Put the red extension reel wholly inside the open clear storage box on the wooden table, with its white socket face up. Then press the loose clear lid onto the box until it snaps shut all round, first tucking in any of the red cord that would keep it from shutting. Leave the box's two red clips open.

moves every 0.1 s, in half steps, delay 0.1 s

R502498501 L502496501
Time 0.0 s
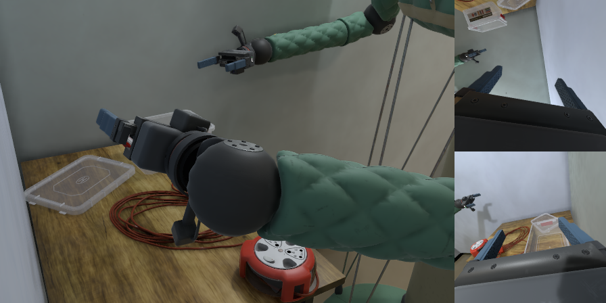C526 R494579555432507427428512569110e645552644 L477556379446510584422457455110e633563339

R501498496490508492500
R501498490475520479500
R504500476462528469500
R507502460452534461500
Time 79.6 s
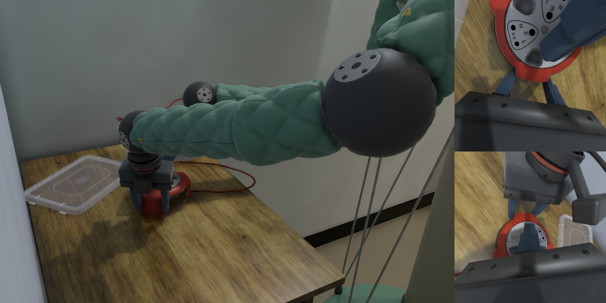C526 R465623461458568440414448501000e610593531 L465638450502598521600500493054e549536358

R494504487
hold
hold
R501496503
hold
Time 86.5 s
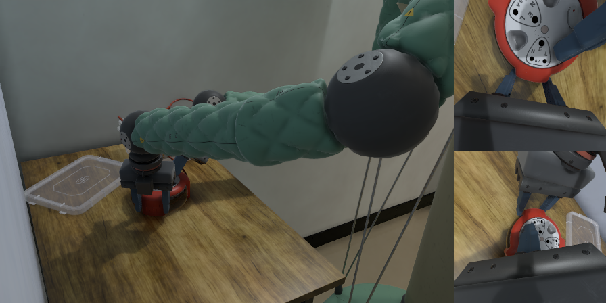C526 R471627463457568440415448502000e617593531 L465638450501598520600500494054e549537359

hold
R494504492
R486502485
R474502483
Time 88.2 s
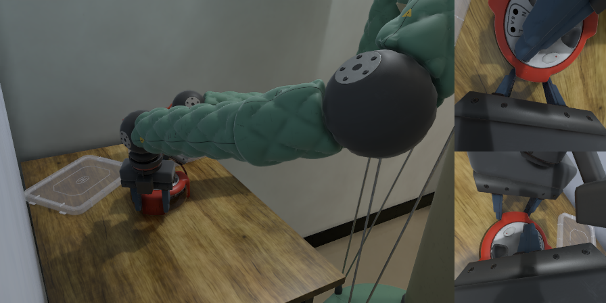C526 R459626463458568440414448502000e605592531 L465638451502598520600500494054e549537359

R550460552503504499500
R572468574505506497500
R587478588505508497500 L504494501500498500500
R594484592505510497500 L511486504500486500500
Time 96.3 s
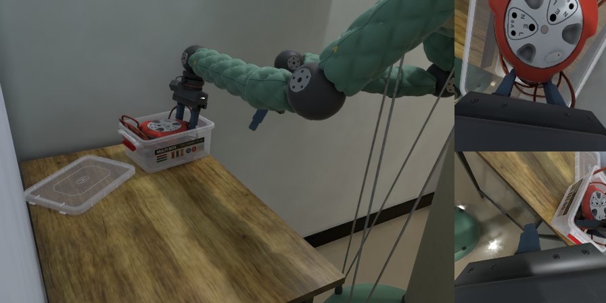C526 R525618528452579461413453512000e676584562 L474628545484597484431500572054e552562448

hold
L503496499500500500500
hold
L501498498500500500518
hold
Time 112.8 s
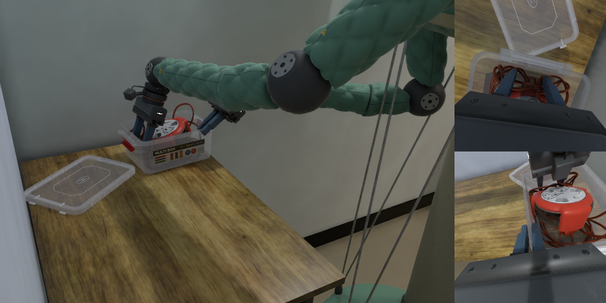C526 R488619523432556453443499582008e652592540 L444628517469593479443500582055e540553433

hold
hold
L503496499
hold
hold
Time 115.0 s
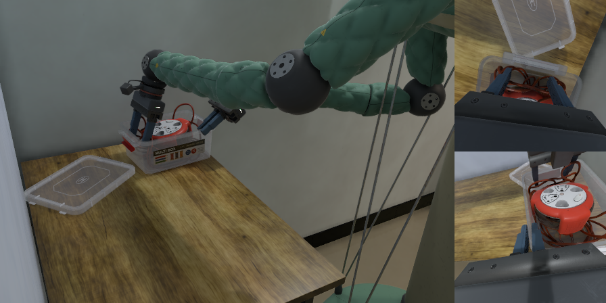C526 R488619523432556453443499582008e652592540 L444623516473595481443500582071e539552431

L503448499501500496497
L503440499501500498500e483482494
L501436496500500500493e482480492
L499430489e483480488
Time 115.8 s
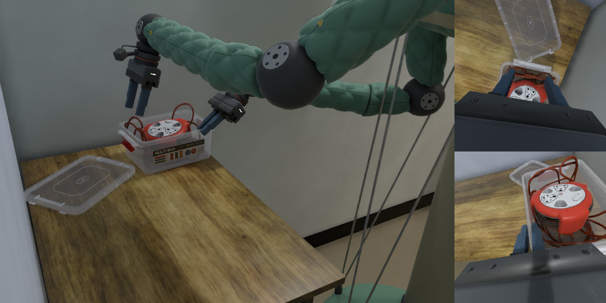C526 R488619523432556453443499582008e652592540 L443600513475595482443500582061e534547424

L501490496
hold
hold
L512498508506498496496
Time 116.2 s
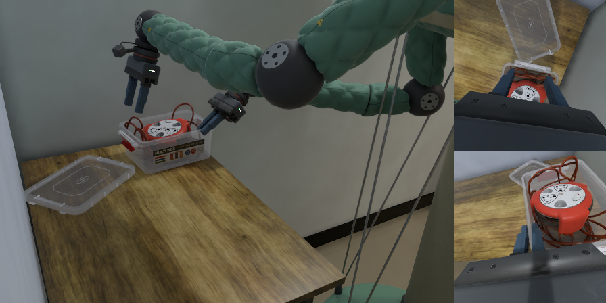C526 R488619523432556453443499582008e652592540 L442599513475595482443501582061e534547423

L522500522510496489487
L537500542516492482500
L546502557520490477479
L555502564523490474500
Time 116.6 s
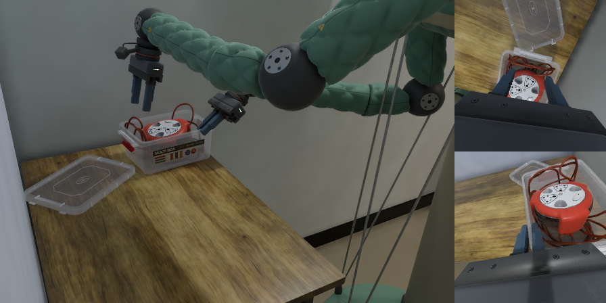C526 R488619523432556453443499582008e652592540 L449600522487599491439499579061e537550429

L555502564526490473470e516514547
L557502565526490473500
L553498564524490472491
L555500564524490472500
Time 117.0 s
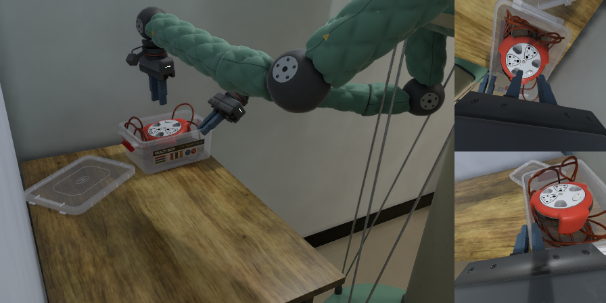C526 R488619523432556453443499582008e652592540 L460601536507599509433498574023e542555438

L555498564526490473492
L555498564526490473500
L552498566526490473496
L553506562520492477500
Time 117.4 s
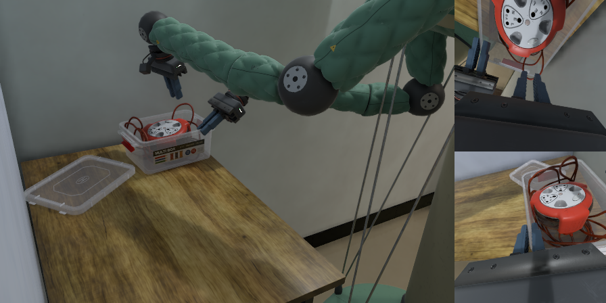C526 R488619523432556453442499582008e651592540 L471601550526592528427499569011e549559448

L553516557516496482500
L539526540510498489500
L529536526506498496500e508504520
L514538509
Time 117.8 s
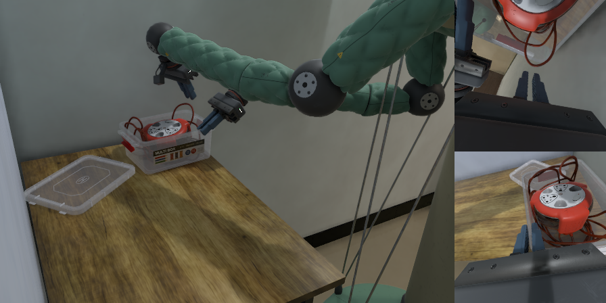C526 R488619523432556453442499582008e651592540 L480607560533587536425501567011e554563454

L500536494502500501500
L490524484
L484510478
L481502475
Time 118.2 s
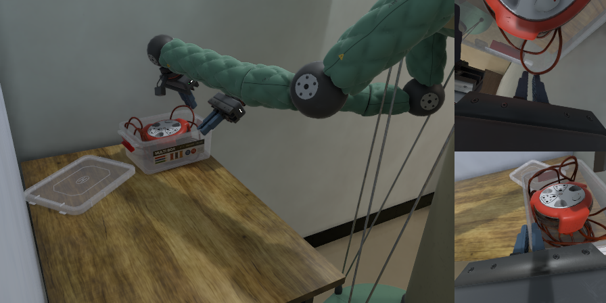C526 R488619523432556453443499582008e651592540 L478613558533587537426500567011e554563453

L481502475
L487510481
L495518490497500501500
L501522496
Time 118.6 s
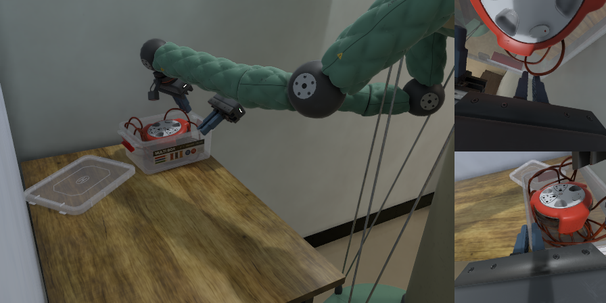C526 R488619523432556453443499582008e651592540 L475616554533587537425501567011e553562452

L503522499
L501526496497500503500
L501526498494500506500
L501526498491500510500
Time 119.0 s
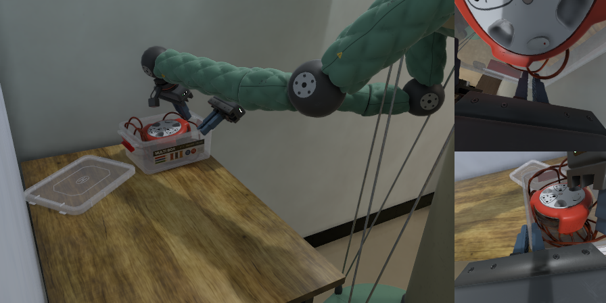C526 R488619523432556453442499582008e651592540 L475622554532589534425501567011e553562453

L503526497487500513500
L503524497487500513500
L503520499490500511500
L503514499494500506500
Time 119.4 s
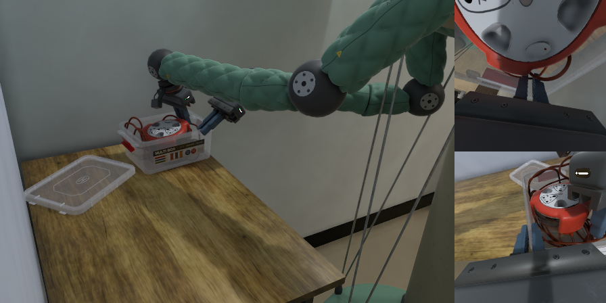C526 R488619523432556453442499582008e651592540 L474626554524593526425500567011e553562453

L504506499
L506494500500500500500
L506480500
L506462500
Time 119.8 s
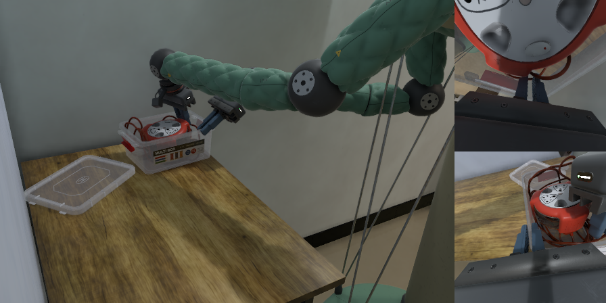C526 R488619523432556453442499582008e651592540 L474625554523594525426500567011e553562453

L502446501
L503440499e483486494
L501438496500502500503
L502450480497506503500
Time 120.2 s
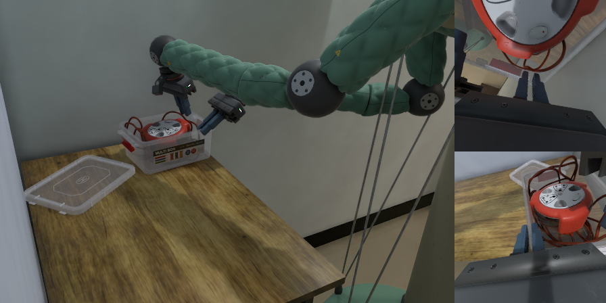C526 R488619523432556453442499582008e651592540 L475614554523594525426500567011e551561451

L504466461494510506496
L505484445491516510500
L503494440491518510487
L502502442491518510500
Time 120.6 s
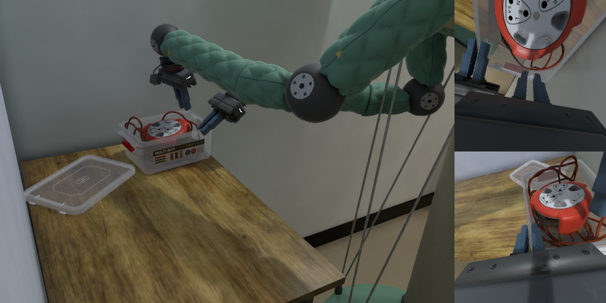C526 R488619523432556453443499582008e651592540 L475610544519597517433500574000e551562442

L503506453493514508500
L503514472496508505500
L502518488
L503510499
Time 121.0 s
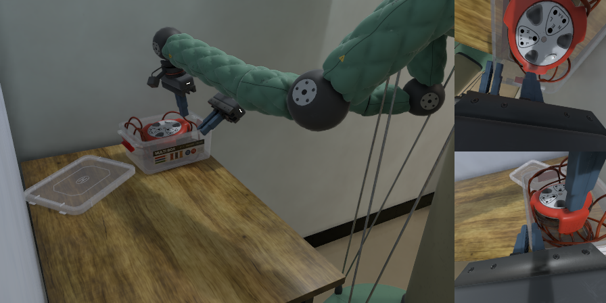C526 R488619523432556453443499582008e651592540 L475613537516598513438500579000e551563437

hold
hold
hold
L501498498
L500502500
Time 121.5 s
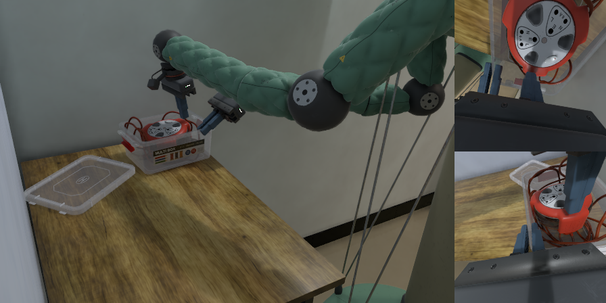C526 R488619523432556453443499582008e651592540 L475614538516598513438500579000e551563437

L499504504
L499504504
L499504504
L499504504
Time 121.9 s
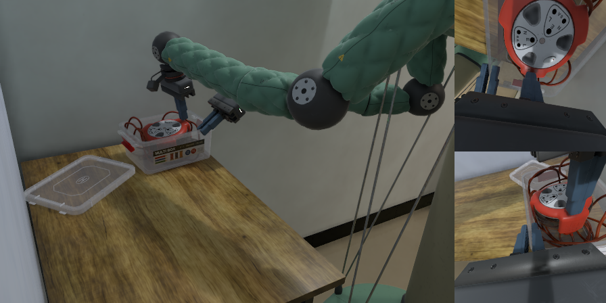C526 R488619523432556453442499582008e651592540 L474616539516598513438500579000e551563438

L499504504
L500506500
L499506497
L499506497
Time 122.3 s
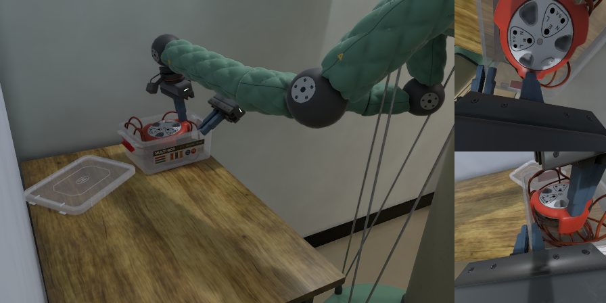C526 R488619523432556453442499582008e651592540 L473617539516598513438500579000e551562439

L497508495
L497510495
L496512492
L496508494
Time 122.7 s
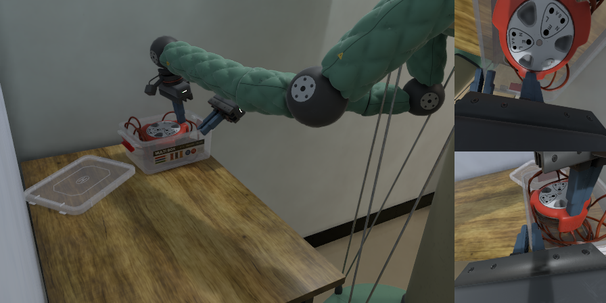C526 R488619523432556453442499582008e651592540 L472618539516598513438500579000e550562440

L496508492
L500508494498500499500
R501498498500500500500 L504498499500500500500
hold
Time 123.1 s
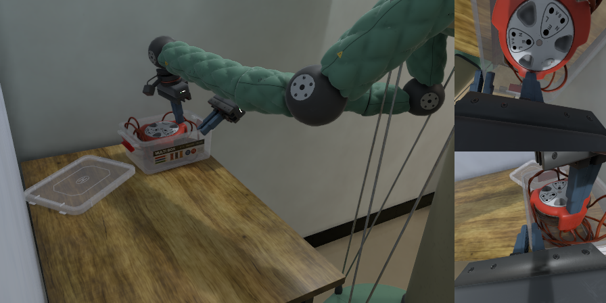C526 R488619523432556453443499582008e651592540 L472618538516598513438500579000e550562440

L503498499
R503498499
hold
hold
R503498499500500500522 L503484499
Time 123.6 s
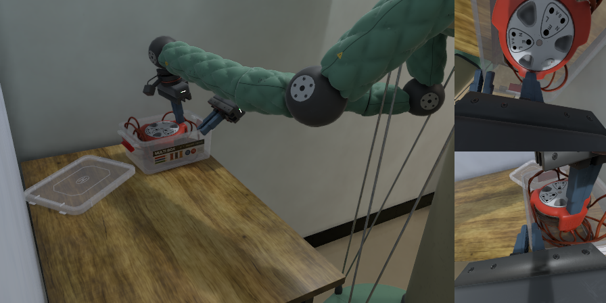C526 R488619523432556453443499582008e651592540 L472618538516598513438500579000e550562440

L503468499
L503448499
L501438492
L485442468501494504500
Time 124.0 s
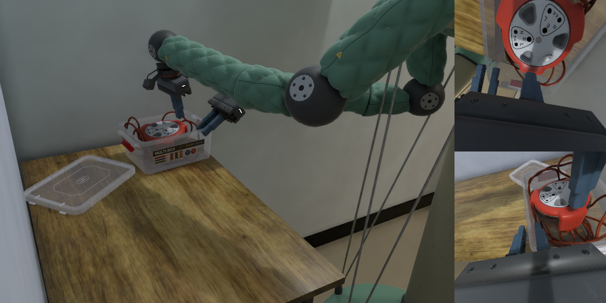C526 R488619523432556453443500582030e651592540 L472611538516598513438500579000e549561438

R503494499 L469458439499488508500
R501482498e489502515 L454478415501484511500e490494442
R501470498e489502526 L448494407503484511500
R504460501503500499500e487502519 L444504402500482513500
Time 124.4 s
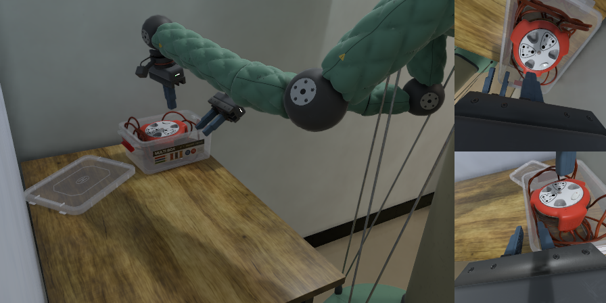C526 R487617523432556453443499582030e651592543 L464604525509599515432495573000e548561426

R508456507505498497496 L445506400500482513500
R515464526512496489500 L446504402500482513500
R524474544521494482500 L446504402502482513500
R527480553526494479496 L445504404502482513500
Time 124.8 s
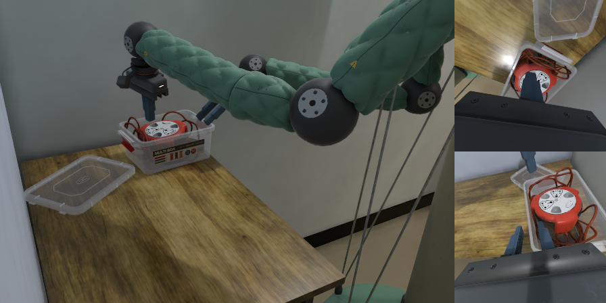C526 R489610526435561455442498581027e651592545 L453605507499599515424489564000e549561416

R528484556528494478500 L446508402500482513510
R529484558529494476496 L448518407499480515507e502494456
R529484558529494476500 L452530415501480515517
R531484559529494476496e460500565 L463550433501480515500
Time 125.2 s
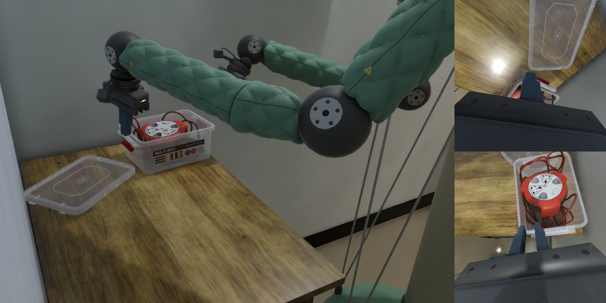C526 R495606539450580468437491577019e645593558 L440609484486598515417480552008e552562403

R528484556528494478500 L478568459499482515525
R524486548523494480496 L489580477500482513500
R518490533517496487500 L496578492501484511505
R511494516509498492497 L500560500501490509500
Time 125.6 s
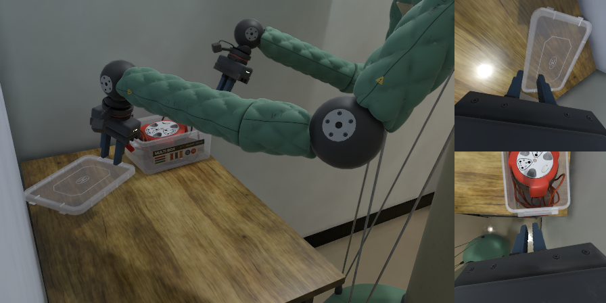C526 R501604550464592482432488572011e641592569 L435624476475596513413472540034e557566404

L502536501500494506500
R503496497500500500497 L503514499
R501496496 L503502499
hold
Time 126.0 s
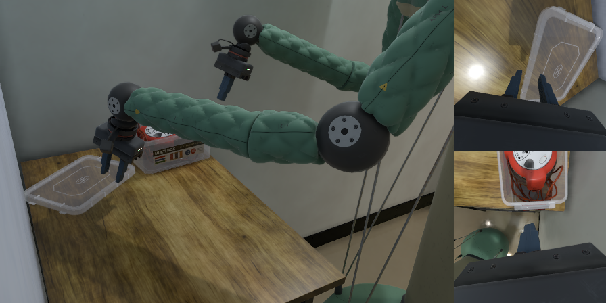C526 R501604552466593484431487572000e640592569 L435631476471595512412469536034e559568405

hold
hold
R503498499
R503500499 L503498499
hold
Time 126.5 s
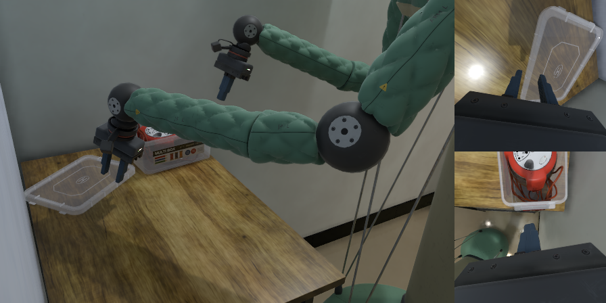C526 R501604552466593484431487572000e640592569 L435631476471595512412469536034e559568405

L503498499
R503498499
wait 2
L500504500e487492506
L497510501
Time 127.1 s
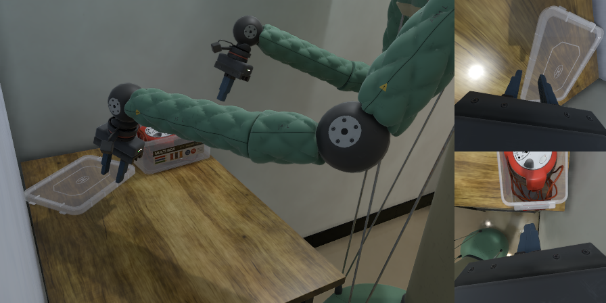C526 R501604552466593484431487572000e640592569 L435632477472595512412469536034e559567405

L496516501
L497518503
L496520501
L496518501
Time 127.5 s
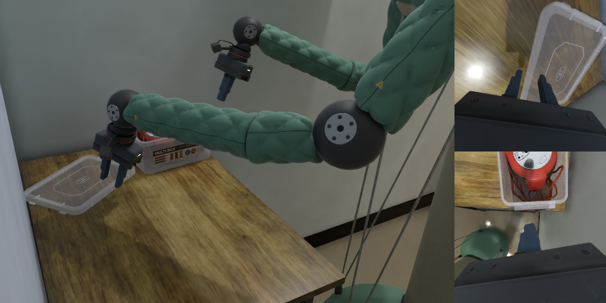C526 R501604552466593484431487572000e640592569 L433637477472595512412469537034e558567408

L496516501
L497512501
L500506500
hold
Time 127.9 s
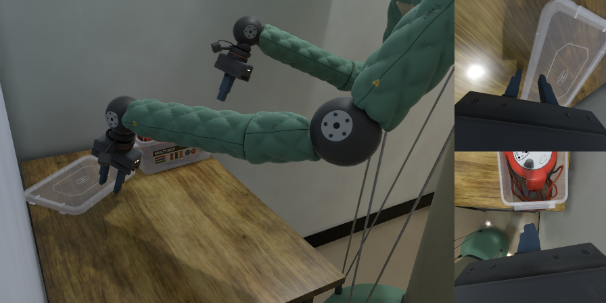C526 R501604552466593484431487572000e640592569 L432640478472595512412469536034e557567410

hold
L503496499500500500466
hold
hold
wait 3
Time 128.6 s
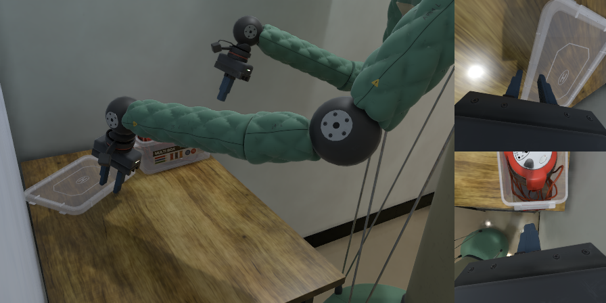C526 R501604552466593484431487572000e640592569 L432640478472595512412469537013e557567410

hold
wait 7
L504488495
L508478490
L518476470
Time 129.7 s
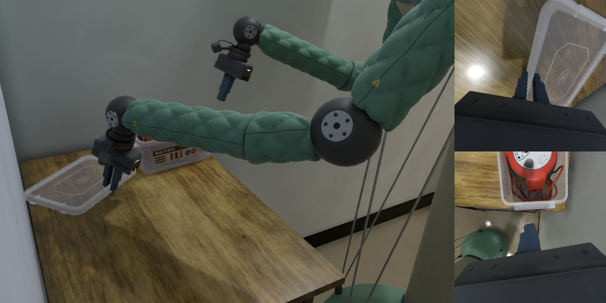C526 R501604552466593484431487572000e640592569 L433638477472595512412469537012e558567408

L529484451
R503496497 L535488438e526506446
L537488439e526504446
L535484438e528504448
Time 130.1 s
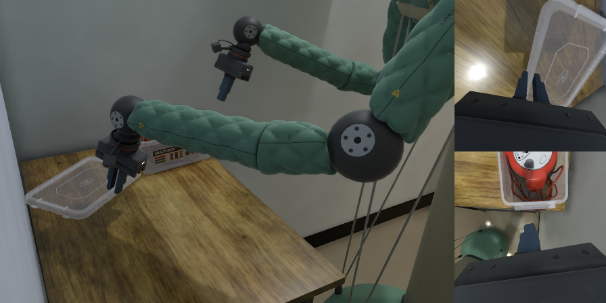C526 R501604552466593484431487572000e640592569 L439636465472595512412469537012e564569396

L533476444e526504452
L526446460e514496456
R502498501 L513414481e498488468
L504394493e486482479
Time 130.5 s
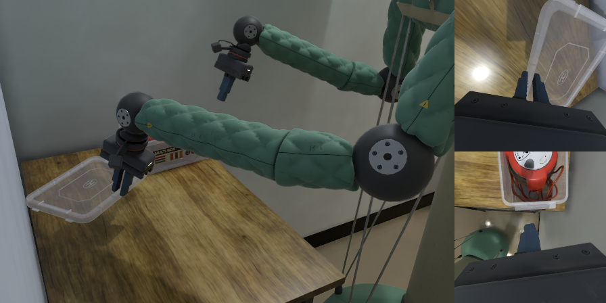C526 R501604552466593484431487572000e640592569 L445625457472595512412469536012e569569386

L504392499e480480483
L510400516500504500500
L518418533500510500500
L530452556500516500500
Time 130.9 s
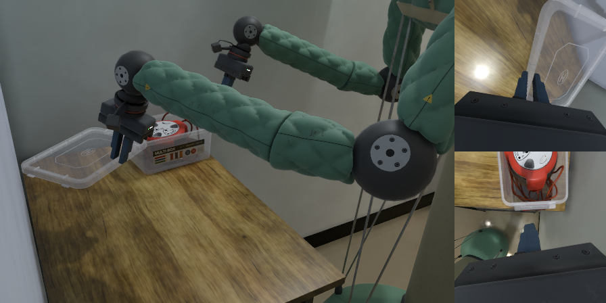C526 R501604552466593484431487572000e640592569 L446605460472595513413469540012e566566383

L538484571500520500500
L541500579502522501500e494506525
L541504579502522501500e494504525
L543506575499522502500e495506528
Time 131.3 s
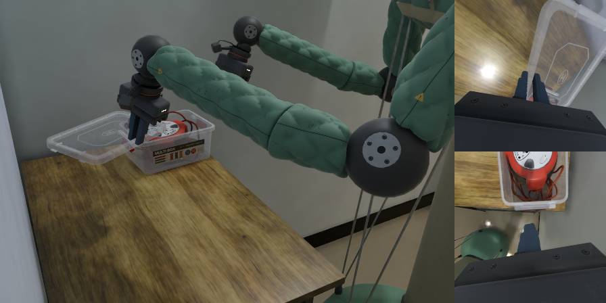C526 R501604552466593484431487572000e640592569 L454604476475595517420469552012e566567387

L544504578499522502500e494508532
L544504578502524501500e493506534
L542504577502524501500e493506535
L544504578502522501500e493504535
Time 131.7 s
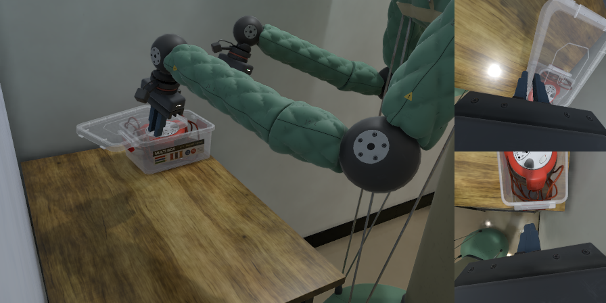C526 R501604552466593484431487572000e640592569 L463606493477595521431469565012e566569394

L543504575500522500500
L540502572500522500500
L537502567502520501500
L530500550502514501500
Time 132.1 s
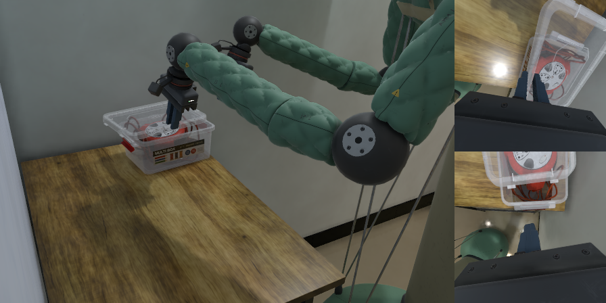C526 R501604552466593484431487572000e640592569 L472607509481595524442469576012e564570401

L520500530502508501500
L510498514
L505498504500502500500
L503496499
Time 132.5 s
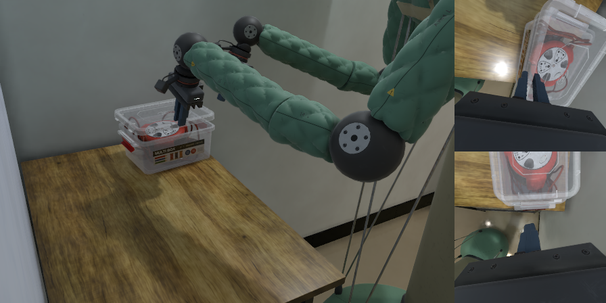C526 R501604552466593484431487572000e640592569 L474608513482595525445469578012e564571403

hold
L501496498502500501500
L503496499
L504500499
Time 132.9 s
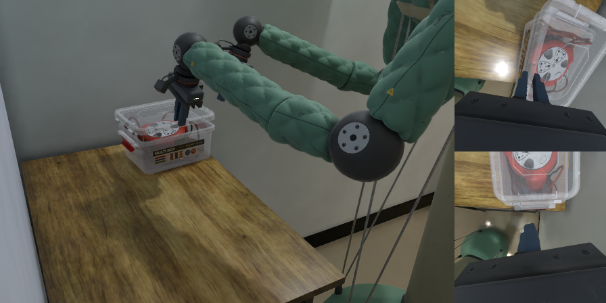C526 R501604552466593484431487572000e640592569 L474608513482595525445469578012e564571403

L506508500
R495496496500496500500 L506516500
R484498492503490499500 L506518500
R468498487503480499500 L506518502
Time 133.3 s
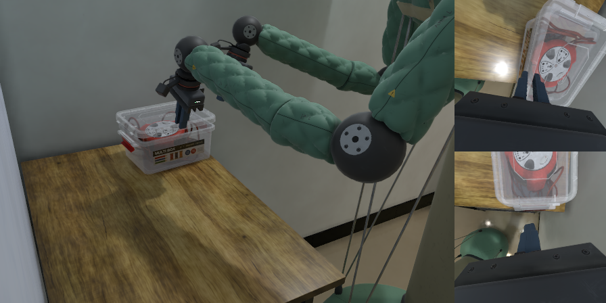C526 R500604551467593483429487569000e638592570 L475611513482595525445469578012e566572403

R453498482502470501500e426498539 L502514501
R444498484502464501500e415494546 L501510498e491496501
R441498481503462499500e411490540 L501510498
R441496481503464499500e409486533 L503510497
